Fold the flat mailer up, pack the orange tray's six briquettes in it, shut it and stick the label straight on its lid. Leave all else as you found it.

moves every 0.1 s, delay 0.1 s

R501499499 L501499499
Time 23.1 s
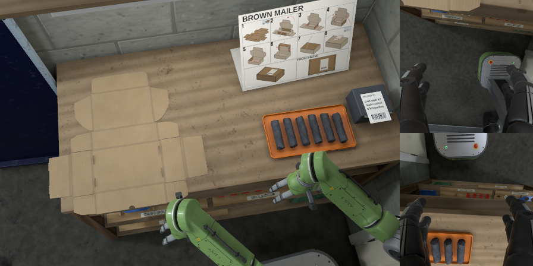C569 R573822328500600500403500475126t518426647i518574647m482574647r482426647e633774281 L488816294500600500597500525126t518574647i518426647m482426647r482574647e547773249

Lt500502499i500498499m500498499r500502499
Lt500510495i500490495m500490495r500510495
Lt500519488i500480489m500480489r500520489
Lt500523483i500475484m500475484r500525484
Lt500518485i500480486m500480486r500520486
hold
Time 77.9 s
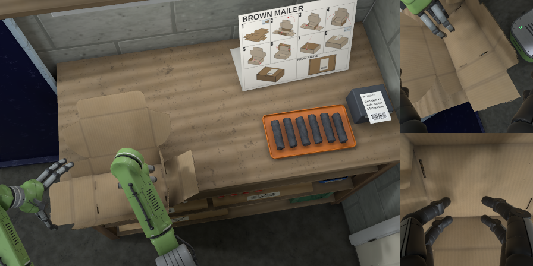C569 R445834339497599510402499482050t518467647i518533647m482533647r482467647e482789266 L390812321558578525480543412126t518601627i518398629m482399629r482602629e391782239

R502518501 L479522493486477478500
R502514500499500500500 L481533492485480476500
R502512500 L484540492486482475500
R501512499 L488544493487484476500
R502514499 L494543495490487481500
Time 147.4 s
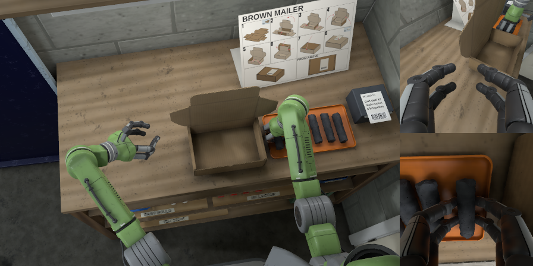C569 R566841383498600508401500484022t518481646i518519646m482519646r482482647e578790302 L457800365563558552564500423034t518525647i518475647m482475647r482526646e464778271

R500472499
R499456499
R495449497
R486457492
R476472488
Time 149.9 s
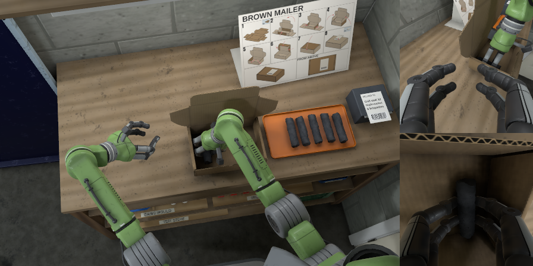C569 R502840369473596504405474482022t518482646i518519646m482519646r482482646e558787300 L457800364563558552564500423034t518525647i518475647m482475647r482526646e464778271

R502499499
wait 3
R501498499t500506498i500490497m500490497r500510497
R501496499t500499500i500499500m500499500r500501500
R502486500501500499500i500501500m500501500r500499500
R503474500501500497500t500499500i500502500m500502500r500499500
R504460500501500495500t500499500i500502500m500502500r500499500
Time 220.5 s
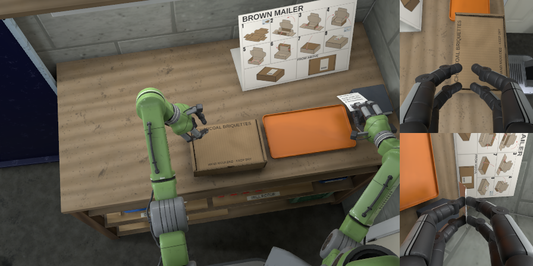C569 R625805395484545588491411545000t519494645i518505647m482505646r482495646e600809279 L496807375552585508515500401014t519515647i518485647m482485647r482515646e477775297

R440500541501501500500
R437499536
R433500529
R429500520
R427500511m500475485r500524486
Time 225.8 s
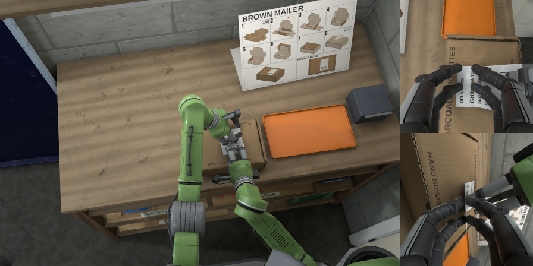C569 R525818359487553584494415553000t519492646i518505647m482505646r482493647e584813256 L525822378553585509515501401014t519515647i518485647m482487646r482516646e489784297

R501490494t500500498i500503500m500503500r500500498 Lm500494503
R501491490t500498498i500508500m500507500r500497497
R502491486t500492498i500513500m500512500r500492497 Lm500493504r500497502
R502493483t500485498i500518500m500517500r500486496 Lm500490504
R502493480t500481497i500519500m500519500r500483495 Lm500489504
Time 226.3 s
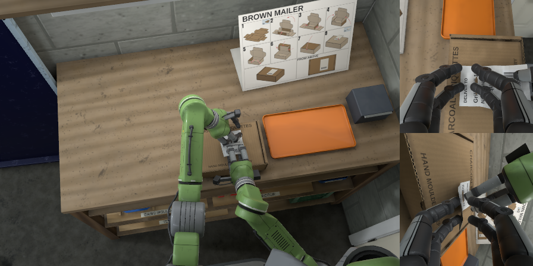C569 R525815357488553584494415553014t519482648i518512646m482512646r482481649e585812256 L525822378553585508515500401014t519515647i518485647m482490645r482516646e489784297

R504493476t500481496i500517500m500517500r500484495 Lm500490503
R510492475t500486497r500488496 Lm500492502r500488499
R517492476r500492496 Lr500479497
R527491478497498499500t500498500i500496500m500497500r500498499 Lm500503498r500470495
R537489479496497498500t500515500i500480495m500481496r500518497 Lm500506497r500461492
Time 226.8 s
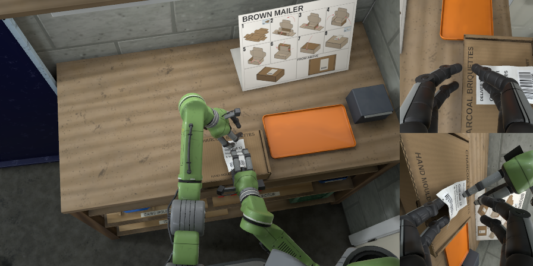C569 R529813348487551585494414551061t518456645i518533647m482533646r482461646e591812250 L525821377553584506516497401014t519515647i518485647m482479649r482541651e489783298

R544487482496495498500t500530496i500463486m500464487r500538490 Lr500462490
R544489489497494499500t500538490i500455476m500455477r500549481 Lr500472491
R536492495497495499500t500496502i500518504m500517504r500491504 Lr500477493
R525494498498496499500m500533510r500471509 Lm500501500r500492499
R512496499t500477506i500543512m500540510r500465509 Lr500503504
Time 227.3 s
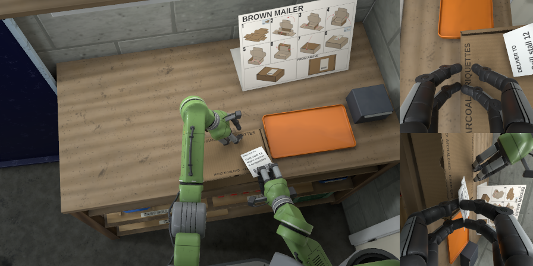C569 R549808340480555581488417554000t518485641i518499634m482503637r482491639e601807233 L526824377552585507515499401014t519515647i518485647m482484647r482496638e490784297

Rt500492502i500519504m500518503r500475503 Lr500513506
R501499497i500505500m500504500r500485500 Lr500517507
Ri500498500m500497500r500493500 Lr500520507
Rt500501499r500499499 Lr500521507
Rr500503499e496509506 Lr500518505e499506500
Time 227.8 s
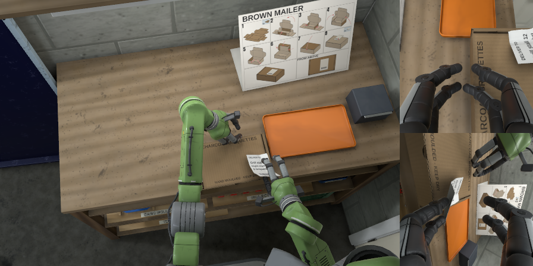C569 R552807340479556580487417554054t518465647i518535647m482535647r482453648e600805230 L525825378553585508515500401014t519515647i518485647m482484647r482507644e489785297

Rr500506500e496509506 Lr500515504
Rr500507500 Lr500513503
Rr500508500
R500495499r500508499
R499488501r500507499
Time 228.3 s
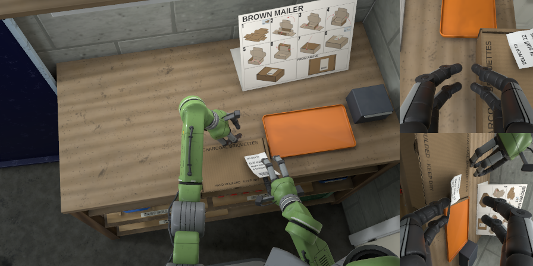C569 R552807340479556580487417555053t518466647i518534647m482534647r482461647e599807231 L525825378553585508515500401014t519515647i518485647m482485647r482519648e489786297

R500482503500500499500r500505499 L499495499r500504501
R501480505500500498500r500504500 L497483499r500503501
R508480507501500495500 L495473497502502500500r500500501
R519481510502500489500 L493470492504506502500r500494499
R528483512502500483500e485502517 L490475482507512504500r500493498
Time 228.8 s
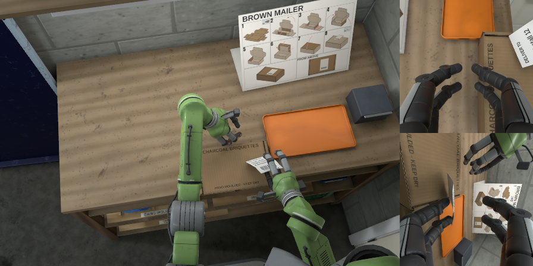C569 R554798343482556580482418554053t518466646i518534647m482534647r482468646e594807237 L524818377552585508513501401014t519515647i518485647m482485647r482523649e489783297

R534484514503500479500r500499500 L486482471511519507500r500494498
R534486514503500479500 L483489463514525509500r500496499
R529488512503501482500 L481490459515528510500
R520491508502501488500r500499500 L482491458515529511500
R510495503501501494500r500499500 L484493458515529511500e499501463
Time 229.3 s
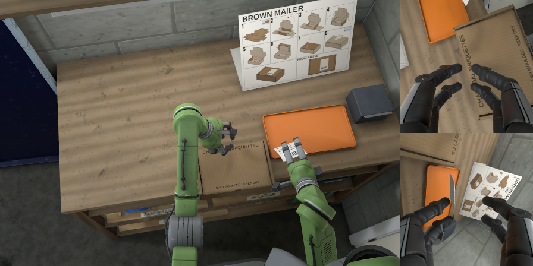C569 R569791350498556583458424550053t518466646i518534647m482534647r482467646e589807244 L517811363545589510480521404014t519515647i518485647m482485647r482515647e488785286

Rr500498500e499502503 L489496458515529511500
L498500457515529511500
L508508456515529511500
L516510456515529510500
L520514455515529510500e503518452
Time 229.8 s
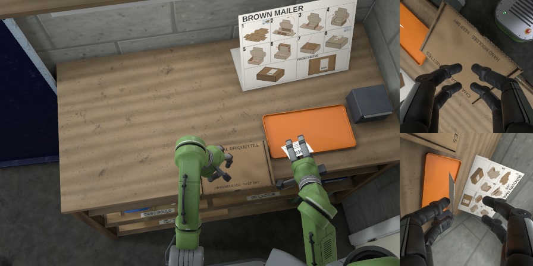C569 R572790351502555583454426550053t518466646i518534647m482534647r482466646e588808245 L513810342533593517433536435014t519515647i518485647m482485647r482515647e489792266

L522514455515529511500e499514448
L520515458515527510500
L517516465512523508500
L512521476508517506500
L506533489504510503500
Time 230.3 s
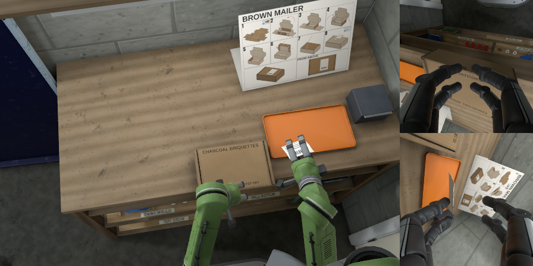C569 R572790351502555583454426550053t518466646i518534647m482534647r482466646e588808246 L523817321527592528407533484014t519515647i518485647m482485647r482515647e488802243

L502539499502504501500
L500536503
L500526502
L499513501
hold
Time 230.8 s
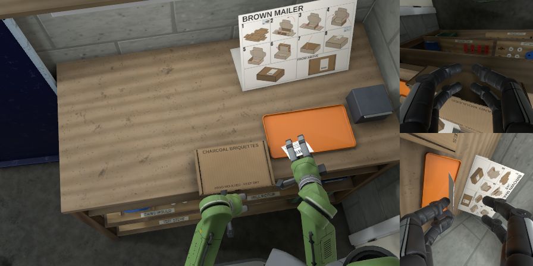C569 R572790351502555583454426550053t518466646i518534647m482534647r482466646e588808246 L525833320527592529405530493014t519515647i518485647m482485647r482515647e486811237

Rr500500501
hold
hold
hold
R499500500 L501499500
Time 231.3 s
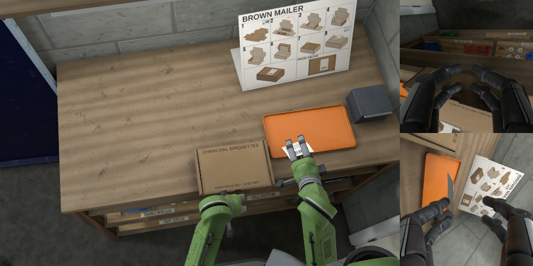C569 R572790351502555583454426550053t518466646i518534647m482534647r482465647e588808246 L525834320527592529405530493014t519515647i518485647m482485647r482515647e486811236

Rr500501499
hold
hold
hold
hold
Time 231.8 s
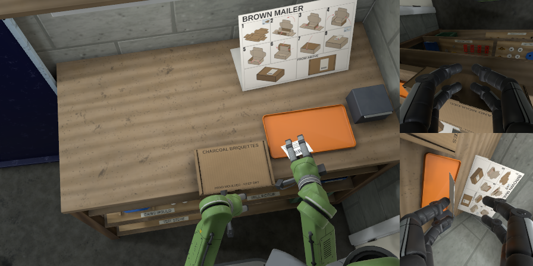C569 R572790351502555583454426550053t518466646i518534647m482534647r482467646e588808246 L525834320527592529405530493014t519515647i518485647m482485647r482515647e486811236

L500500501
L499500507
Rr500499500 L498500515
L497500521
L496499524
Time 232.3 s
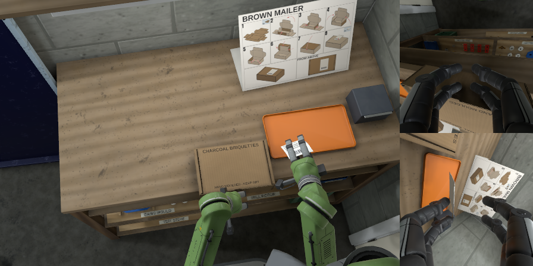C569 R572790351502555583454426550053t518466646i518534647m482534647r482466646e588808246 L524834323527592529405530493014t519515647i518485647m482485647r482515647e487811239

L496499524500499500500
L496500524
L496500524
L497500524r500501499
L497499523500499500500
